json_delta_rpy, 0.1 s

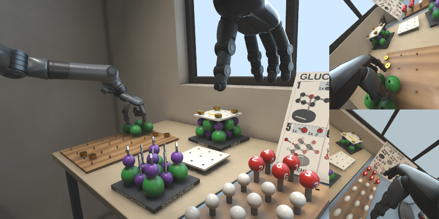R 502 -340 292, 0 0 -100, 100 0 0, 96, tips 17 -13 122, 29 106 123, 6 107 125, -18 107 121. L 655 322 78, 0 0 -100, -73 68 0, 35, tips 17 -11 124, 27 -82 125, 6 -44 74, -13 -41 66. Base. Camera 174 -570 329, 57 80 -20, 80 -59 -8

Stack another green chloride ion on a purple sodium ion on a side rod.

{"left": {"position": {"x": -1.0, "y": 0.7, "z": -8.8}, "grip": 0.34, "thumb": {"thumb_x": -0.1, "thumb_y": -3.9, "thumb_z": 0.0}, "index": {"index_x": -0.2, "index_y": 2.2, "index_z": 0.0}}}
